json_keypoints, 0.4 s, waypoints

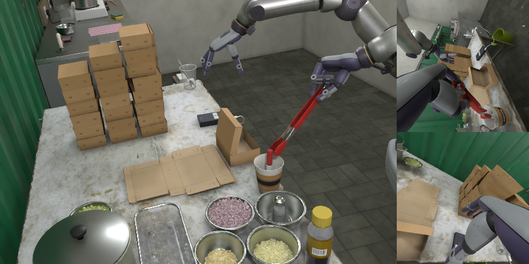R 656 -370 280, 0 0 -100, 100 0 0, 106, tips 16 -12 136, 28 115 137, 5 116 138, -18 116 134. L 374 -129 284, 57 32 -76, -62 77 -14, 0, tips 16 -37 136, 24 -65 137, 5 -32 79, -11 -28 71. Camera 604 888 777, 11 -85 -51, -99 -8 -9
{"right": {"points": [655.7, -370.2, 399.9, 592.9, -370.3, 279.9, 718.5, -370.2, 279.9], "thumb": [16.4, -12.2, 135.7], "index": [28.4, 114.7, 137.3], "middle": [5.5, 115.8, 137.9], "ring": [-17.6, 115.8, 133.9]}, "left": {"points": [305.2, -167.0, 374.7, 367.8, -121.4, 282.5, 380.1, -136.9, 285.4], "thumb": [16.5, -36.8, 136.0], "index": [23.7, -64.7, 137.2], "middle": [5.5, -31.9, 78.7], "ring": [-11.0, -28.1, 70.8]}}

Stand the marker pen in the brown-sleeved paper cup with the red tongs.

{"left": {"points": [305.0, -167.0, 373.0, 367.8, -121.2, 281.0, 380.1, -136.7, 283.9], "thumb": [21.8, -62.8, 125.9], "index": [21.7, -40.0, 125.2], "middle": [5.5, -31.8, 78.4], "ring": [-11.0, -28.1, 70.6]}}
